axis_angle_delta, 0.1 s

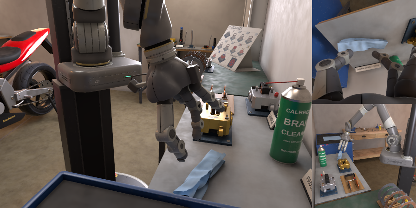R 629 -24 105, 26 23 -94, -37 92 12, 53, tips 0 -43 176, 30 125 157, 0 33 178, -30 125 157. Base. Camera 951 -346 357, -75 55 -36, 59 81 1

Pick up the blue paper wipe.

position: 0.0 0.0 0.0; rotation: -0.46 0.43 0.77 0.1; gripper: 4.6; thumb: 0.0 0.2 -0.1; index: 0.0 0.0 0.0; middle: 0.0 -0.6 -0.1; ring: 0.0 -0.1 0.1
base: 0.0 0.0 0.0
